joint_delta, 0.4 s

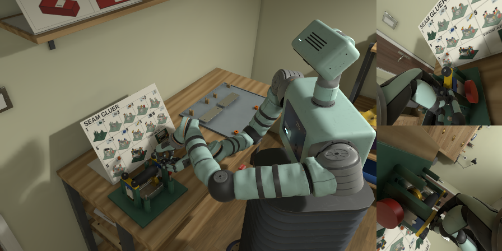R joints 17 12 -36 110 -20 -60 -14, 519 -96 150, 82 -52 -24, 53 85 1, 9, tips 12 24 104, 13 55 105, 6 37 53. L joints 78 11 -69 76 66 -97 106, 523 -97 155, 0 1 -100, -100 8 0, 9, tips 14 -24 104, 13 -55 105, 5 -38 53. Torso joints 311. Base. Camera 463 763 992, -3 -79 -61, -100 4 0

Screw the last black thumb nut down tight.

R531464474460451384602491t506536481i508464479m500500501 L494525500521491569393491t503465482i508536480m500500501 B500500500
